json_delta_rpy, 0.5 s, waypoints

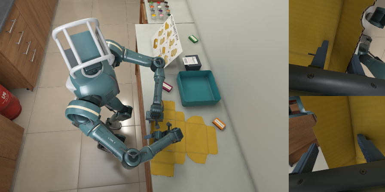R 409 -182 41, -64 -7 -77, 76 7 -64, 80. L 403 -55 27, 1 -1 -100, -99 -10 -1, 34. Base. Camera 366 -499 1142, -5 49 -87, 98 20 6

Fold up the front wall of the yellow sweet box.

{"right": {"position": {"x": 7.7, "y": -1.5, "z": 5.6}, "rotation": {"roll": 0.8, "pitch": -4.5, "yaw": 0.5}, "grip": 0.74}, "left": {"position": {"x": 3.8, "y": 1.0, "z": -3.3}, "rotation": {"roll": 0.1, "pitch": 0.0, "yaw": -0.1}, "grip": 0.00}, "base": {"forward": 0.0, "left": -0.1, "turn_left": 0.0}}
